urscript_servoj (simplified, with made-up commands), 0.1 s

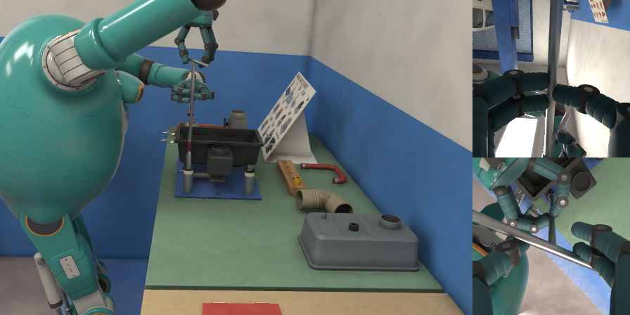R joints 122 61 -72 114 -55 96 -45, 319 -95 386, 0 0 -100, 61 -79 -1, 42, tips 0 -30 146, 12 28 147, -12 30 147. L joints 61 45 -59 113 -30 32 11, 313 -104 287, -28 -96 0, 96 -28 0, 1, tips 0 10 128, 12 -9 130, -12 -9 130. Torso joints 485. Base. Camera -34 -1387 572, 34 89 -32, 94 -33 7
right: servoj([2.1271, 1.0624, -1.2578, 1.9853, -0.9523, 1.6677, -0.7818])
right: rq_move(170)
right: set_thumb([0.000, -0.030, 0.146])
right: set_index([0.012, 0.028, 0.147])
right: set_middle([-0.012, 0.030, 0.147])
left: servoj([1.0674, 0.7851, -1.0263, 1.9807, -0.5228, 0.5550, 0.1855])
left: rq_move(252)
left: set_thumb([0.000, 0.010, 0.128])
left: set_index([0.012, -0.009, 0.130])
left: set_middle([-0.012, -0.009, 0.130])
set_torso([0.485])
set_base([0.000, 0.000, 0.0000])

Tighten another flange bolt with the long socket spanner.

right: servoj([2.1308, 1.0587, -1.2594, 1.9822, -0.9532, 1.6730, -0.7754])
right: rq_move(200)
right: set_thumb([0.000, -0.025, 0.145])
right: set_index([0.012, 0.029, 0.147])
right: set_middle([-0.012, 0.020, 0.144])
left: servoj([1.0669, 0.7837, -1.0267, 1.9803, -0.5228, 0.5556, 0.1847])
left: rq_move(255)
left: set_thumb([0.000, -0.010, 0.113])
left: set_index([0.012, 0.009, 0.119])
left: set_middle([-0.012, 0.010, 0.119])
set_base([0.000, 0.000, -0.0002])
